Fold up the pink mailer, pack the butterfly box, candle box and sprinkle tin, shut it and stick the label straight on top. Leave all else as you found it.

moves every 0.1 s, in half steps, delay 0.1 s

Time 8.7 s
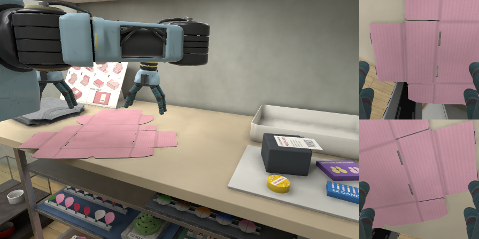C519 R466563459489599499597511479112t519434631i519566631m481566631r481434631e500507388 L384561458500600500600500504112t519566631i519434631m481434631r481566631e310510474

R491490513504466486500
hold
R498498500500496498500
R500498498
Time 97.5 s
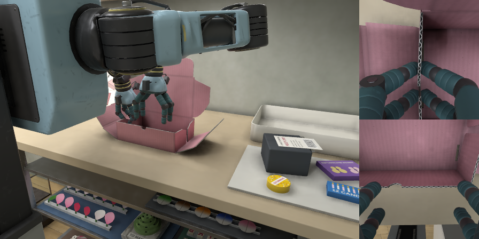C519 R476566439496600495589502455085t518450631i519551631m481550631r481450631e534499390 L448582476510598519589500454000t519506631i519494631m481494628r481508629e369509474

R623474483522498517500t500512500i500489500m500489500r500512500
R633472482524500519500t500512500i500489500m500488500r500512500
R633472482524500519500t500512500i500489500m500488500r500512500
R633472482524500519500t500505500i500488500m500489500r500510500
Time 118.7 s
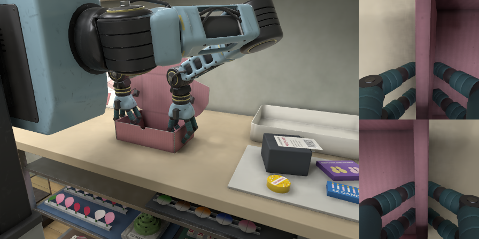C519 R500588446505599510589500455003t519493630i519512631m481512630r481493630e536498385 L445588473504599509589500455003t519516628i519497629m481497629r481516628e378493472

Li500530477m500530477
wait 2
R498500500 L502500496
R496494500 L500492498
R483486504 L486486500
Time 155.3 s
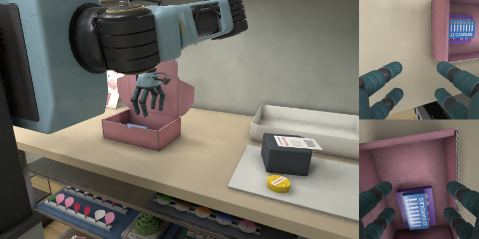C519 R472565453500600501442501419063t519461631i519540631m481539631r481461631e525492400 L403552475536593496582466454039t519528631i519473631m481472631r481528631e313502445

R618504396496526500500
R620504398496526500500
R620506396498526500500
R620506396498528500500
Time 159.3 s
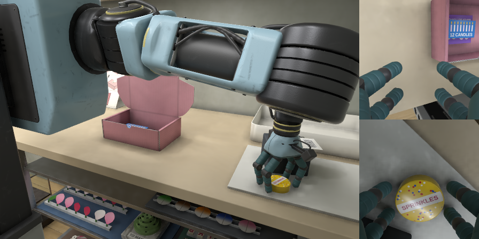C519 R560590381500600500404500472063t519461631i519540631m481539631r481461631e531513314 L403552475536593496582466454039t519528631i519473631m481472631r481528631e313502445

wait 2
Rt500505500i500495500m500495500r500505500
hold
Rt500505500i500495500m500495500
Rt500505500i500495500m500495500r500505500
Rt500505500i500495500m500495500r500505500
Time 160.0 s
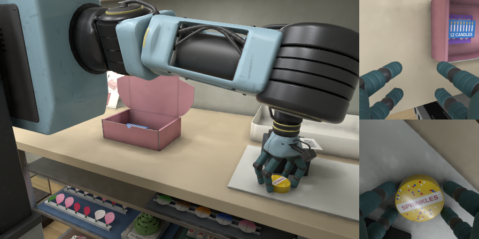C519 R560590382500600500404500472053t519466631i519535631m481535631r481465631e531512314 L403552475536593496582466454039t519528631i519473631m481472631r481528631e313502445

Rt500505500i500495500m500495500r500505500
Rt500505500i500495500m500495500r500505500
Rt500499500i500501500m500495500r500505500
Rt500499500i500501500m500495500r500506500
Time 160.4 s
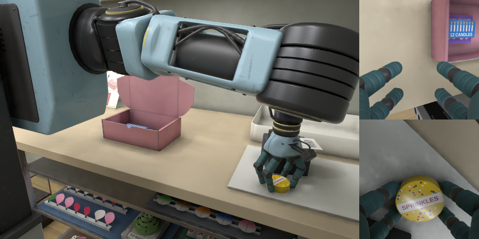C519 R560590382500600500404500472045t519470631i519532631m481531631r481471631e531512314 L403552475536593496582466454039t519528631i519473631m481472631r481528631e313502445

Rm500495500r500506500
Rm500495500r500506500
Rt500501500i500498500m500498500r500502500
Rt500505499i500493499m500493498r500507498
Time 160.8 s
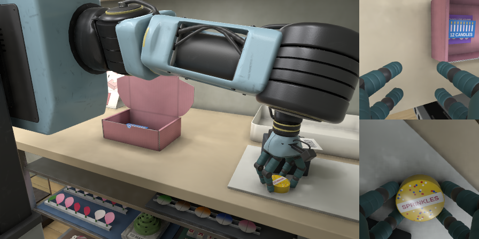C519 R560590382500600500404500472047t519469631i519533631m481528631r481475632e531512314 L403552475536593496582466454039t519528631i519473631m481472631r481528631e313502445

Rt500508498i500489498m500489497r500511496
R498494498
R498484498t500506499i500490498m500491498r500509497
R498458498i500489498r500508498
R498428500i500490498
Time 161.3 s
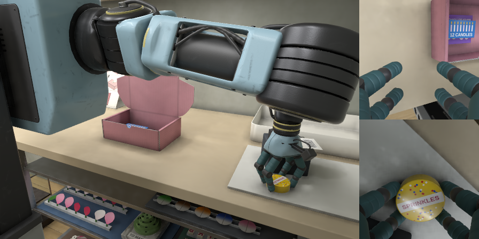C519 R560589381500600500404500472044t519471630i519531631m481526631r481477630e531513314 L403552475536593496582466454039t519528631i519473631m481472631r481528631e313502445

R498398500
R496382502e493504491
R480390514500496500500e500502500
R456416537500488502500e514496518
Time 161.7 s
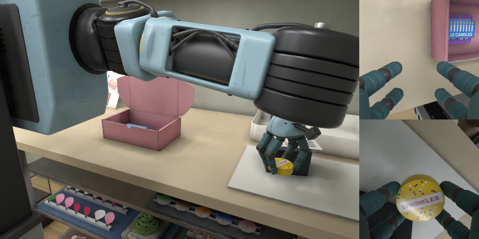C519 R559575382501600500404501472044t519471631i519531631m481526631r481477631e529513311 L403552475536593496582466454039t519528631i519473631m481472631r481528631e313502445

R429450563498480502500e528488535
R408476583498474502500
R397490593500472500500
R389498597500470500500
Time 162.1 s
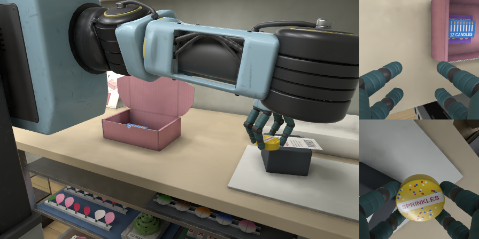C519 R550564390501600500407500463044t519471631i519531631m481526631r481477631e533511316 L403552475536593496582466454039t519528631i519473631m481472631r481528631e313502445

R387500598502470500500
R387500598502470502500
R387500598502468502500
R387498598502468502500
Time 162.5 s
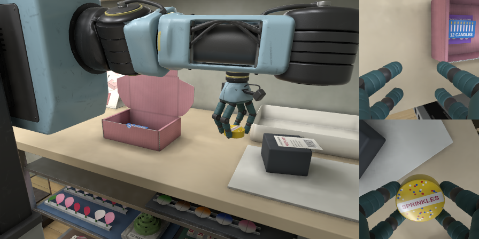C519 R534564405501600499414501450044t519471631i519531631m481526631r481477631e541505331 L403552475536593496582466454039t519528631i519473631m481472631r481528631e313502445

R387500598502468502500e514456644
R387498598502470502500e502460647
R389498598502470502500e485462653
R387498598502470502500e474470648
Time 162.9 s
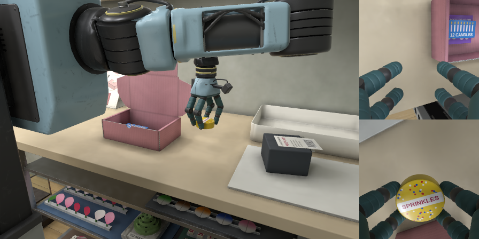C519 R515564422501600499424500435044t519471631i519531631m481526631r481477631e544498355 L403552475536593496582466454039t519528631i519473631m481472631r481528631e313502445

R387500598502470502500
R387500598502470502500
R389500598502470502500
R389498597502468502500
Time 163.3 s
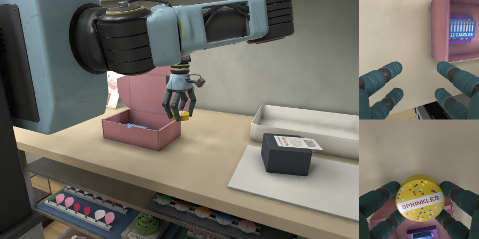C519 R495564440501600499439500421044t519471631i519531631m481526631r481477631e538493380 L403552475536593496582466454039t519528631i519473631m481472631r481528631e313502445

R402500586502472500500
R420500568504478500500
R449500543504486500500
R474498521
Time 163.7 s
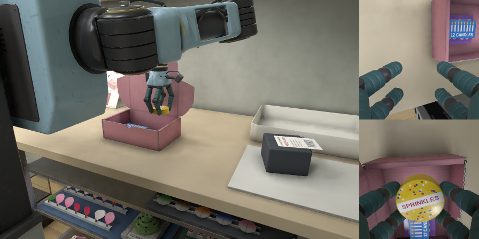C519 R478564455501600499452499412044t519471631i519531631m481526631r481477631e526494399 L402552475536593496582466454039t519528631i519473631m481472631r481528631e313502445

hold
hold
hold
hold
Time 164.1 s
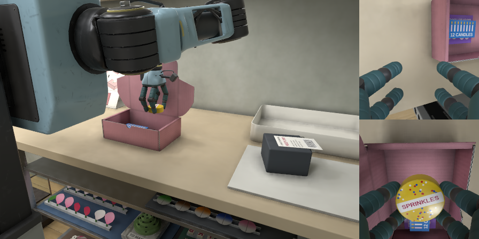C519 R474564458501600500455500411044t519471631i519531631m481526631r481477631e524494402 L403552475536593496582466454039t519528631i519473631m481472631r481528631e313502445

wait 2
R502500496
R504500496
hold
R502498496
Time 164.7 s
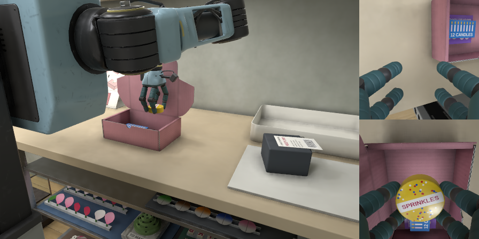C519 R474564458501600500455500411044t519471631i519531631m481526631r481477631e524494402 L402552475536593496582466454039t519528631i519473631m481472631r481528631e313502445

hold
hold
R500512498
R502530498
R502560498e495522510
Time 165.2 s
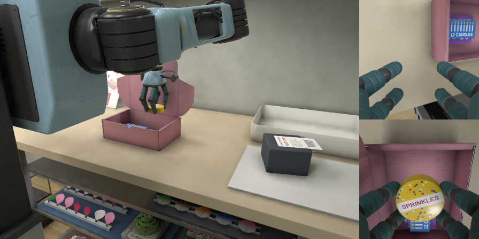C519 R475564458501600500455501411044t519471631i519531631m481526631r481477631e524494402 L402552475536593496582466454039t519528631i519473631m481472631r481528631e313502445

R502584498e495532510
R500600496e488542517
R500604496
R500588496
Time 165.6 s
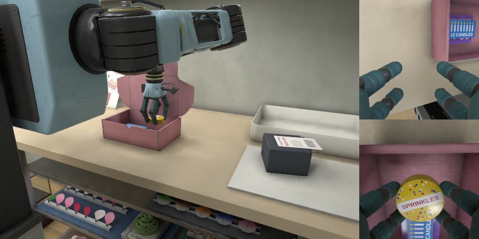C519 R475577459501600500455500411044t519471631i519531631m481526631r481477631e523499403 L403552475536593496582466454039t519528631i519473631m481472631r481528631e313503445

R500568496i501489498r501507499
R500542496
R500524498
R500512498
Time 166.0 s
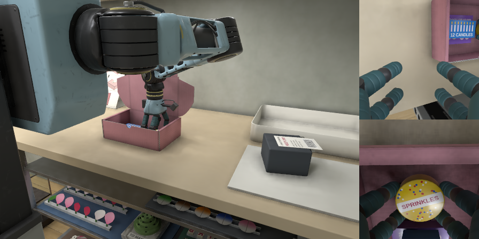C519 R475590458501600500455500411044t519471631i519531631m481525631r481477631e522506405 L403552475536593496582466454039t519528631i519473631m481472631r481528631e313502444

hold
hold
hold
Rt500503499i500495499m500496499r500504499 Lt500494500i500504500m500505500r500495500
Rt500501500i500500499m500500501r500501500
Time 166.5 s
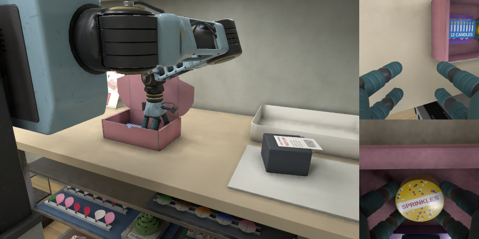C519 R475591458501600500455501411044t519471631i519531631m481525631r481477631e521507405 L402552475536593496582466454039t519528631i519473631m481472631r481528631e313502445

Rt500498500i500502500m500502500r500498500 Lt500494500i500504500r500495500
Rt500496500i500504500m500504500r500495500 Lt500496500i500504500m500504500r500495500
Rt500492500i500507501m500510500r500487500 Lt500499500i500501500m500501500r500499500
Rt500492500i500507500m500511499r500486499 Lt500495499i500506499m500506499r500493499
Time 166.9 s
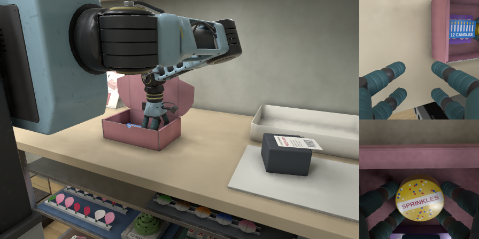C519 R475591459501600500455500411048t519469631i519533631m481527631r481475631e521507405 L402552475536593496582466454028t519521631i519477631m481477631r481523631e313502445

Rt500497500i500502500m500511499r500487499 Lt500499500i500502500m500502500r500498500
Ri500498500m500506500r500495500 Lt500496499i500505499m500505499r500494499
R502488496m500501500r500501500 L510490499500494500500t500502500i500500501m500500501r500501500
R500470496i500498500m500498500 L526476503498482502500
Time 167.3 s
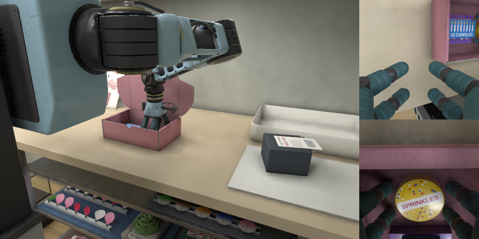C519 R475591458501600500455500411059t519463631i519538631m481538630r481461631e521507405 L403552475536593496582466454022t519519631i519480630m481481630r481519631e313502445

R500440498m500498500 L551450508496462504500e538456542
R502408498 L579424513493440505500e560428559
R504382496500500502500 L601402517491424505500
R509370491 L610392520489414505500
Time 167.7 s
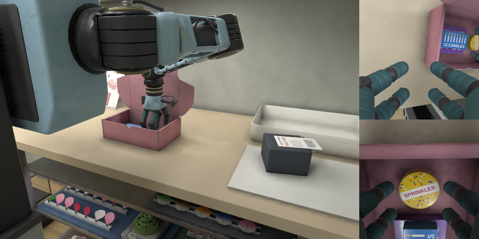C519 R475583459501600500455501411057t519463631i519536631m481537631r481464631e523502404 L409545476535594500589467470024t519520631i519480631m481480631r481520631e318497450

R524372481504500504500 L617392519489412505500
R548378463509498509500 L617394519489410505500
R572386448513498513500 L619406519491410505500e642402526
R588390435516498518500 L623420519491408505500e652412511
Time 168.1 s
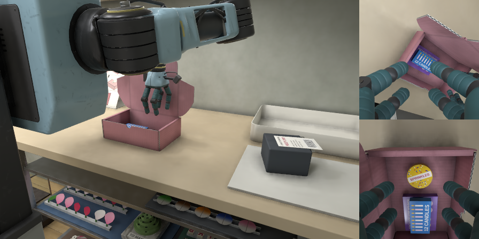C519 R478562456498600503455502411057t519463631i519536631m481537631r481464631e528493397 L428528481528595510593470519024t519520631i519480631m481480631r481520631e338480460

R593396438516500518500 L625440520491406505500e661428501
R594398450516500516500 L624460522489404505500e668450492
R591404480515500514500 L612476522492414503500
R583410517513498509500 L588488520494430503500
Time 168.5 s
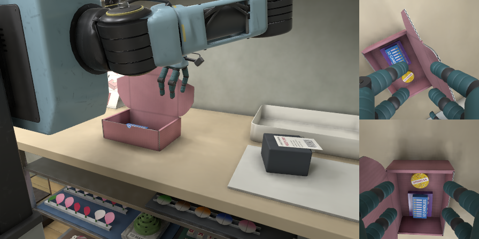C519 R491546448489599512455506411057t519463631i519536631m481537631r481464631e540490375 L446517484518597516575476562024t519520631i519480631m481480631r481520631e364466462

R570422542509498507500 L557494514496452502500
R551440548 L525496509
R532460536504500500500 L506498505
R514478518
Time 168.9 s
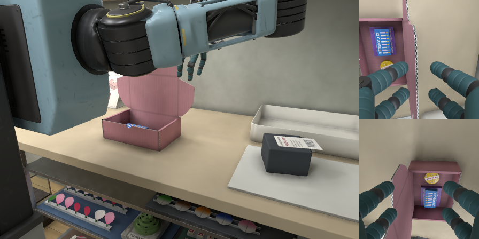C519 R506530452483597519456509411057t519463631i519536631m481537631r481464631e541489370 L461514488508598517545481587024t519520631i519480631m481480631r481520631e382465459

R504490504
hold
hold
hold
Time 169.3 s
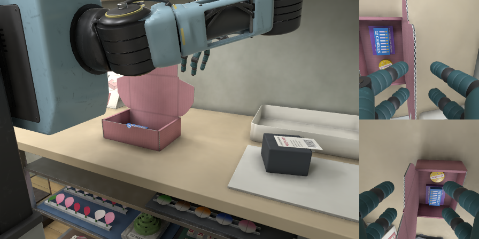C519 R508527454483597520456510411057t519463631i519536631m481537631r481464631e540489371 L461514488509598518544480588024t519520631i519480631m481480631r481520631e382465459

L496500500
hold
R494498499
R494498499 L494498499
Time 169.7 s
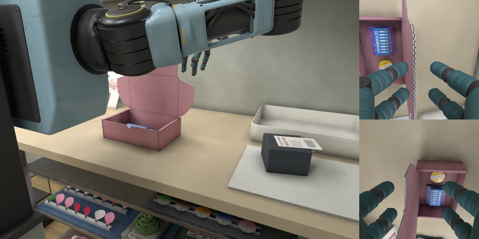C519 R508528454483597520455511411057t519463631i519536631m481537631r481464631e540489371 L461514488509598518544480587024t519520631i519480631m481480631r481520631e382465459

R494498501
Re498492502
hold
hold
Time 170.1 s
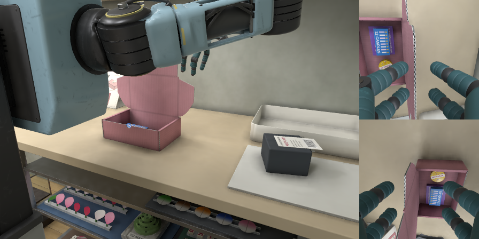C519 R508527454483597520455511411057t519463631i519536631m481537631r481464631e540488372 L461514488509598518544480587024t519520631i519480631m481480631r481520631e382465459

hold
Rt500504500i500496500m500496500r500504500 L498518498t500497500i500504500m500504500r500497500
Rt500512500i500488500m500488500r500512500 L498534500t500495500i500505500m500506500r500496500
Rt500512500i500488500m500488500r500512500 L498550500498498500500i500505500
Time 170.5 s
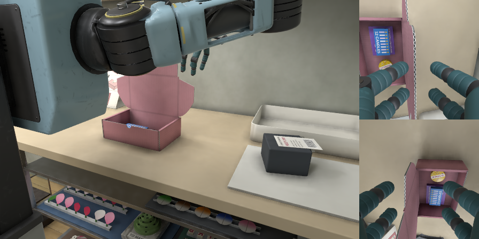C519 R508527454483597520455511411055t519464631i519536631m481536631r481464631e540488372 L461515488509598518544480587023t519520631i519480631m481481631r481520631e381465459

Rt500512500i500488500m500488500r500512500 L498552500t500495500i500505500m500506500r500496500
Rt500501500i500499500m500499500r500501500 L498542498t500495500i500505500m500506500r500496500
Rt500507498i500488497m500489497r500512497 L496526498500500500500i500505500m500506500r500496500
Rt500504500i500496500m500496500r500504500 L496512498t500495500i500505500m500506500r500496500
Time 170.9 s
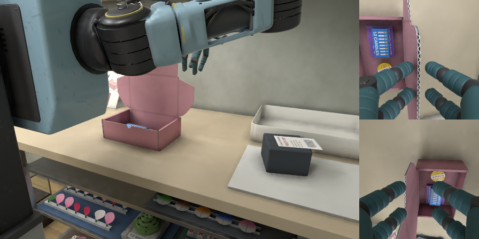C519 R508527455483597520455511411030t519477631i519523631m481524631r481476631e540488372 L461523488509598517544481588011t519514631i519486631m481488631r481515631e381467461

Lt500495501i500505500m500506500r500496501
Rt500501500i500497500m500497500r500503500 L496500496504500498500t500495500i500505499r500496500
Rt500511496i500482493m500483494r500518493 L493500491511500495500t499500500i500505500m500501499r500495500
Rt500503499i500496499m500497499r500504499 L488502483523500488500r500495500
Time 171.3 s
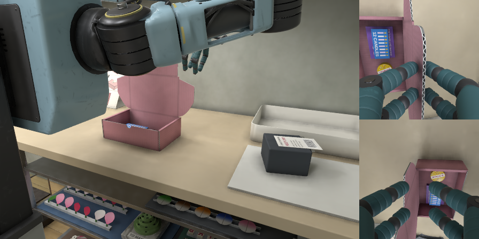C519 R508527454483597520455511411022t519481631i519519631m481520630r481481631e540488372 L461525488509598517544481588001t519509632i519492631m481493632r481511631e381468462

R494498499t500498502i500504502m500503502r500496502 L483504474536500482500t500493497i500507497m500509496r500493497
R485498506496500500500t500494503 L480510464549500475500t500482492i500520488m500524487r500479488
R472500517490500501500 L477516457558500470500t500474485i500532476m500534476r500467476
R451502539480500502500 L475526455564500467500t500472482i500535472m500537472r500464472
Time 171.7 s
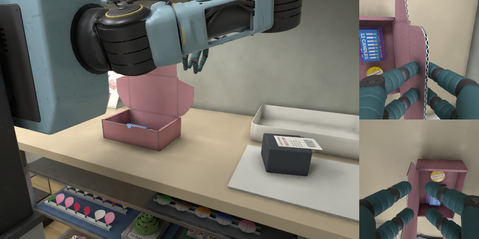C519 R507527455483597520455510411017t519483631i519516630m481517630r481484630e540487372 L459525485517592535541461582000t519509631i519494631m481494631r481509631e374463459

R431504559470500503500 L475536457566500467500t500473483i500533474m500535473r500464473
R415504575463498504500i500501500 L478546463566500467500i500532475m500535474
R408506583461498504500 L483554472566500467500i500533475m500535473e570490482
R408510583461498504500 L488558483562502469500e597510493
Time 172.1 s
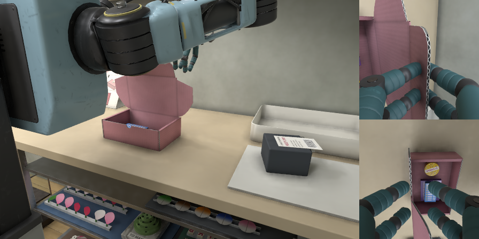C519 R497528462481598504456495410021t519481631i519519631m481519631r481481631e532485389 L456528478532567567530426560000t518508631i519496629m481496630r481509631e371455453

R407512578465500504500 L498554484556504470500e617530499
R431526557475502503500m500492498 L496546485547504475500e608540502
R456538531486500502500 L497534488537504478500e590544502
R483540510m500498500 L499522492524504486500
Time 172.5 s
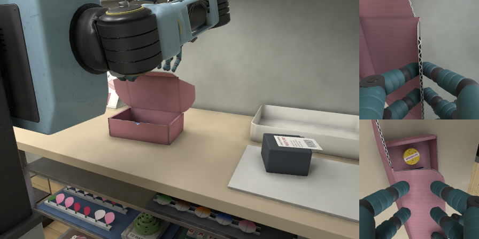C519 R483530474479596483457475413023t519481631i519520632m481521632r481481631e512486410 L454536476541534585516406530000t519508630i519496630m481498630r481510632e389458452

R496530502
R500520500 L504506498502502496500
L504504502
Rt499495502
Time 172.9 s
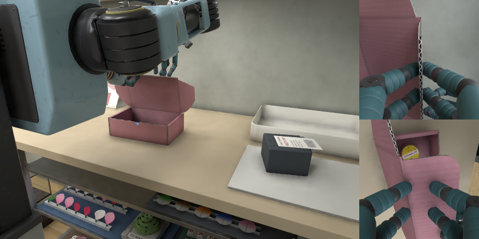C519 R481535476479596480457473414019t519485630i519520631m481519631r481481631e508489412 L453538474543522587511403519000t519508630i519496630m481497630r481510632e396462451

Rt499494502 Lm500534471r500464473
Rt499493502
Rt499492502i500498500
R498504504500494502500t499491503
R491498509496484504500t499490503
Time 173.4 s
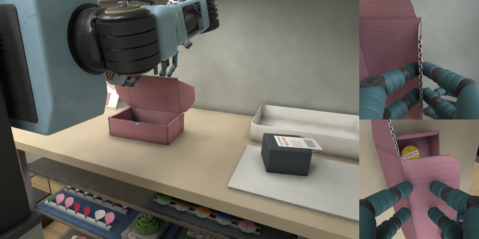C519 R481535476480596480457473414019t519485630i519520631m481519632r481481631e508489412 L453538474543522587511403520000t519508630i519496630m481497630r481510632e396462452

R491500513489480507500t499490503
R493514511485484508500t499490503
R495522508485492508500t499490502i500501500
Rt500500499
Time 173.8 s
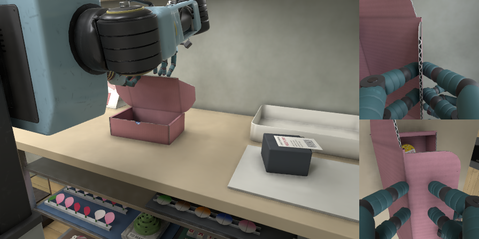C519 R480535477479595475464469412022t518481631i519518631m481519632r481481631e501491416 L454538474543522587511403520000t519508630i519496630m481497630r481510632e396462452

Rt501505499 Li500533474m500535471r500465475
Rt501506499i500499500
hold
hold
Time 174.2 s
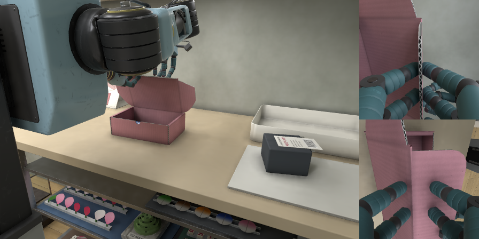C519 R480537477477592469467462413025t519479632i519520631m481519632r481481631e496493419 L454538474544523587511403520000t519508630i519496630m481497630r481509632e396462452

R500516498513502495500i500498500 L503526506t500480490i500527482m500528480r500472483
R501528494523504492500 L505550509t500493497i500510495m500511494r500490495
R503530492527504491500 L507558509t500501500i500499500m500499500r500501500
R505522494525502493500i500497500 L509546511t500503500i500497500m500498500r500503500
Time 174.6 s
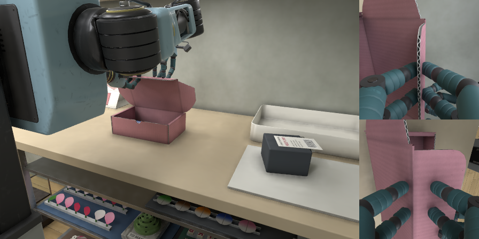C519 R480539477480594473465468412024t519481632i519521631m481519632r481481631e501492416 L454541475544522587511403520000t519509631i519495630m481496630r481509632e398465453

R502512496521500494500i500499500 L507532513t500504500i500495500m500496500r500505500
R498508498517500494500 L505524513t500513499i500484499m500483499r500512499
R496506496519500494500 L503518506t500514499i500485500m500484500r500512499
R496504496521500492500 L504512496t500512499i500489500m500488500r500511498
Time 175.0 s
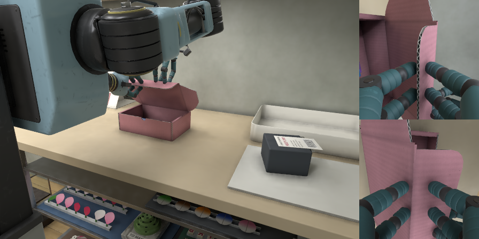C519 R480542477484598486464481409022t519481631i519518631m481519632r481481631e511491411 L455548477544523587510403520011t519516631i519489631m481490631r481517632e402470454

R498504498521500492500 L509508473t500503501e523512492
R500504500519500492500 L511504455498498502500t500497501r500500499e525508489
R503504506523500490500 L510494463485496506500r500497501e496488496
R505502511529500489500i500496500 L506482485468494515500t500497500r500496501e449464508
